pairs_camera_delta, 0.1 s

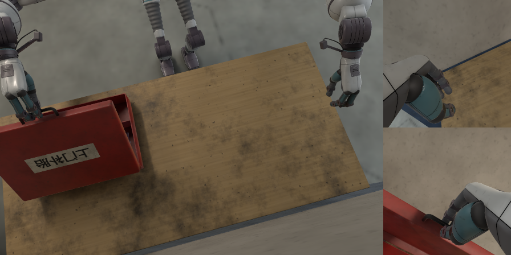R -484 -48 891, 15 73 66, 19 63 -75, 1, tips 22 46 153, 30 67 154, 5 68 154. L 540 -115 1091, -6 45 89, -29 -86 42, 22, tips 22 -37 153, 30 -80 154, 6 -79 154. Base. Camera 2020, -4 -29 -96

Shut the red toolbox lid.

R: position x=-2 y=-7 z=+1 rotation rx=-0.4 ry=+0.3 rz=-0.1 grip=-1 thumb thumb_x=+1 thumb_y=+16 thumb_z=-5 index index_x=+0 index_y=-7 index_z=-3 middle middle_x=+1 middle_y=-6 middle_z=-3 | L: position x=+0 y=-1 z=+0 rotation rx=-0.1 ry=+0.0 rz=+0.0 grip=-1 thumb thumb_x=+0 thumb_y=+1 thumb_z=+0 index index_x=+0 index_y=+0 index_z=+0 middle middle_x=+0 middle_y=+0 middle_z=-1 | base forward=+0 left=+0 turn_left=+0.0
